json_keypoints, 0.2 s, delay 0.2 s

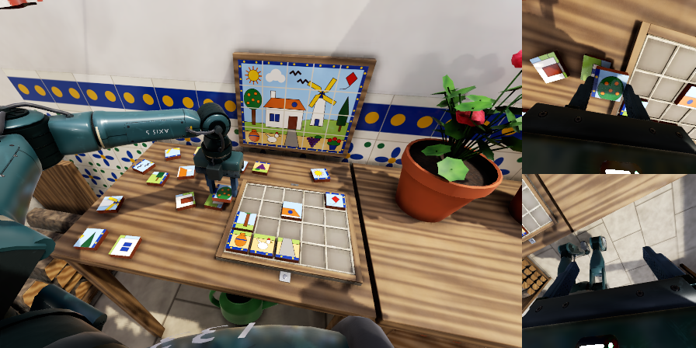R 303 -286 1081, 0 0 -100, 0 -100 0, 110. L 466 285 863, 0 1 -100, 20 -98 -1, 51. Base. Head 22 41. Camera 107 31 1298, 70 28 -66, 37 -93 0
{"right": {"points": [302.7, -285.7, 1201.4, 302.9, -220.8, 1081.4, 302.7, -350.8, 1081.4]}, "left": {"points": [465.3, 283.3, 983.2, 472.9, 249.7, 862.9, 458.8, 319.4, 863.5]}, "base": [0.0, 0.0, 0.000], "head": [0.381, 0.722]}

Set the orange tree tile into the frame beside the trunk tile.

{"right": {"points": [302.6, -285.9, 1201.2, 302.8, -220.9, 1081.3, 302.6, -350.9, 1081.2]}, "left": {"points": [475.6, 214.5, 973.6, 482.2, 184.4, 853.4, 470.4, 246.5, 853.8]}, "base": [-0.2, 0.1, 0.000]}
